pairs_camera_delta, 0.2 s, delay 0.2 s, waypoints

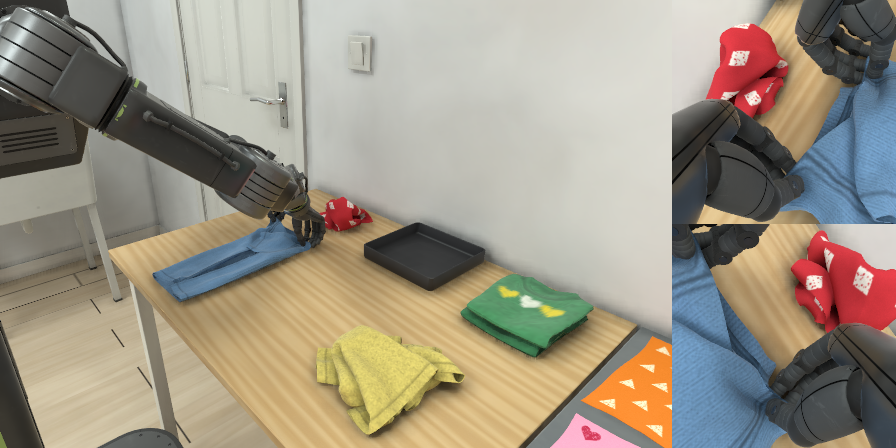R -79 47 1184, -4 94 34, 51 -27 81, 0, tips 14 39 101, 17 51 105, 3 50 104, -11 46 102, -23 47 92. L -161 -14 1250, -3 91 40, -96 8 -27, 0, tips 15 -38 102, 17 -51 106, 4 -48 105, -11 -43 102, -23 -45 92. Base. Camera 1311, -1 -91 -42

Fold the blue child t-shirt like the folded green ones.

R: position x=-1 y=-4 z=-3 rotation rx=-0.3 ry=-0.2 rz=-0.1 grip=+1 thumb thumb_x=+1 thumb_y=+12 thumb_z=-5 index index_x=+0 index_y=-11 index_z=-4 middle middle_x=+1 middle_y=-4 middle_z=-1 ring ring_x=+0 ring_y=-1 ring_z=+0 little little_x=+0 little_y=+0 little_z=+0 | L: position x=-1 y=-2 z=-1 thumb thumb_x=+0 thumb_y=-15 thumb_z=-7 index index_x=+0 index_y=+14 index_z=-5 middle middle_x=+0 middle_y=+5 middle_z=-2 ring ring_x=+0 ring_y=-1 ring_z=+0 little little_x=+0 little_y=+0 little_z=+0 | base forward=+0 left=+1 turn_left=+0.0
